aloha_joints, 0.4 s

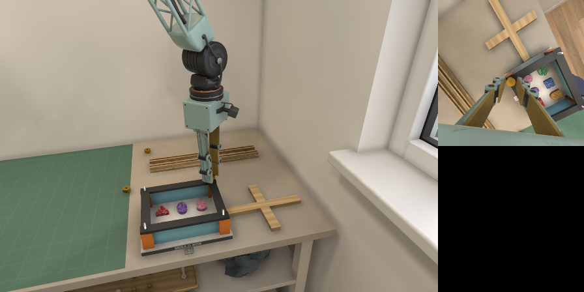R joints 5 45 105 0 31 70, 797 -63 906, 0 0 -100, -97 -26 0, 33. Torso joints 167. Base. Camera 263 -578 1404, 65 58 -48, 66 -75 -3
[0.081, 0.781, 1.824, -0.002, 0.535, 1.226, 0.19, 0.167, 0.000, 0.000, 0.000]

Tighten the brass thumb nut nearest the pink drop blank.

[0.082, 0.782, 1.819, 0.002, 0.544, 0.565, 0.19, 0.167, 0.000, 0.000, 0.000]
